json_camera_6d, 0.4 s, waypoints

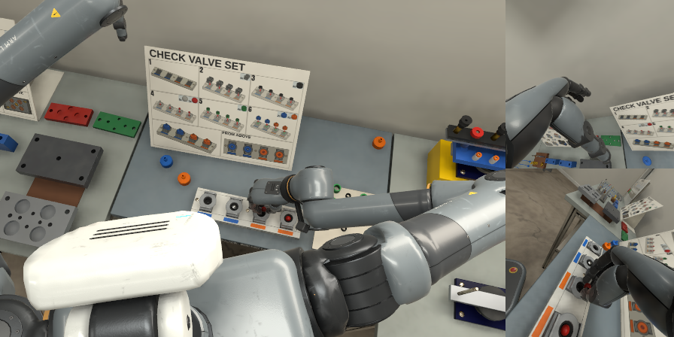R 29 104 1018, 0 42 91, -96 -25 11, 7, tips 17 33 124, 24 58 124, 6 56 125, -13 41 62. L -243 -290 714, 0 42 91, 21 89 -41, 96, tips 17 13 122, 29 -106 123, 6 -107 125, -18 -107 121. Camera 1032, 0 -42 -91
{"right": {"position": [0.029, 0.104, 1.018], "rotation": [-0.271, 0.873, -0.406, -0.963, -0.247, 0.112], "gripper": 0.007, "thumb": [0.017, 0.033, 0.124], "index": [0.024, 0.058, 0.124], "middle": [0.006, 0.056, 0.125], "ring": [-0.013, 0.041, 0.062]}, "left": {"position": [-0.243, -0.290, 0.714], "rotation": [0.978, -0.190, 0.087, 0.209, 0.888, -0.410], "gripper": 0.096, "thumb": [0.017, 0.013, 0.122], "index": [0.029, -0.106, 0.123], "middle": [0.006, -0.107, 0.125], "ring": [-0.018, -0.107, 0.121]}}

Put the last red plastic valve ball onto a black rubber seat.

{"right": {"position": [0.024, 0.111, 1.031], "rotation": [-0.220, 0.884, -0.412, -0.975, -0.201, 0.091], "gripper": 0.000, "thumb": [0.017, 0.037, 0.123], "index": [0.024, 0.057, 0.124], "middle": [0.006, 0.054, 0.124], "ring": [-0.013, 0.041, 0.061]}, "left": {"position": [-0.242, -0.290, 0.714], "rotation": [0.979, -0.185, 0.085, 0.204, 0.889, -0.411], "gripper": 0.096, "thumb": [0.017, 0.013, 0.122], "index": [0.029, -0.106, 0.123], "middle": [0.006, -0.107, 0.125], "ring": [-0.018, -0.107, 0.121]}}
